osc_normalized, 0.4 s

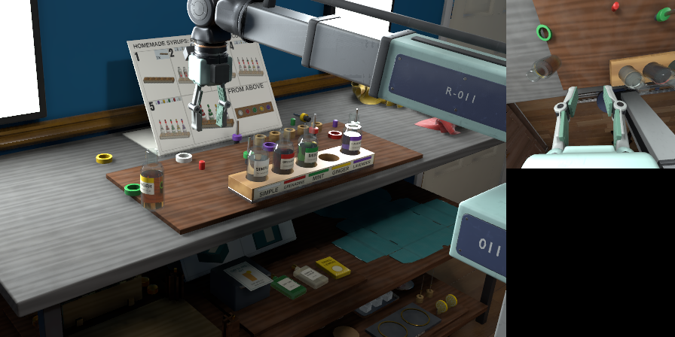R 197 -673 188, 0 0 -100, -99 12 0, 44. Base. Camera 900 277 588, -60 -69 -39, -77 64 5

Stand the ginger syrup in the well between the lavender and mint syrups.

[0.485, -0.135, -0.067, 0.003, 0.012, -0.328, 0.08, 0.000, 0.000, 0.000]
